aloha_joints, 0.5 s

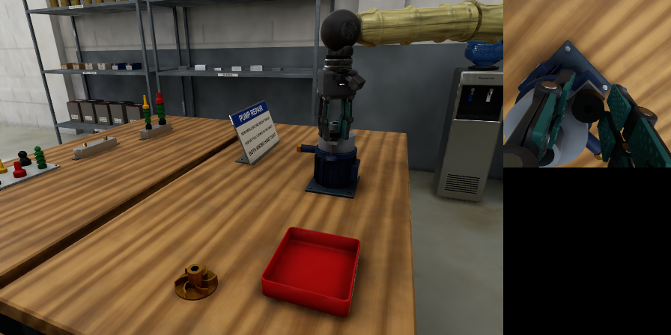R joints 140 51 52 103 -61 -88 97, 693 -312 176, 0 -1 -100, 82 57 -1, 36. Torso joints 426. Camera 491 471 390, 46 -81 -36, -88 -48 -3
[2.448, 0.882, 0.905, 1.803, -1.064, -1.535, 1.687, 0.32, 0.426]

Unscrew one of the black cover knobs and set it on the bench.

[2.496, 0.858, 0.836, 1.803, -1.031, -1.498, 2.189, 0.19, 0.425]
